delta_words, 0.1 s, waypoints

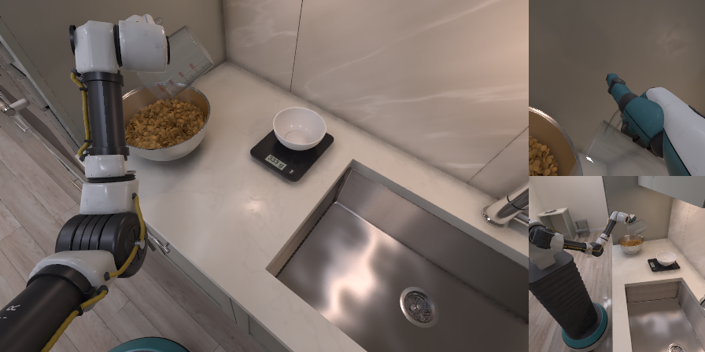R -255 375 600, 0 84 55, -59 -44 68, 0, tips 65 95 79, 23 46 61, 5 47 59, -13 45 55, -30 48 59. Camera 1550, 3 81 58, 100 -4 0

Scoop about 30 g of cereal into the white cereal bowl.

R up 1 near 1 tipaway 0t499500501i500501497m500502498r500501498l500500499
